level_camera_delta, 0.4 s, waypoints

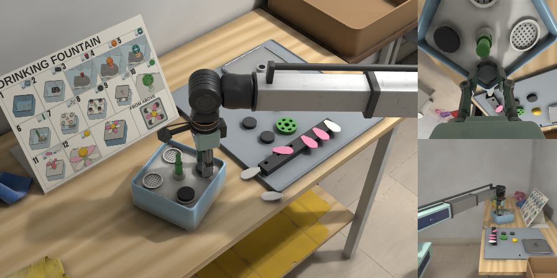R -6 1015 887, 0 100 0, -28 0 96, 37. Base. Camera 1109, 0 72 69, 100 0 0

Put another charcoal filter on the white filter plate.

R500503500500500500515 B500500500
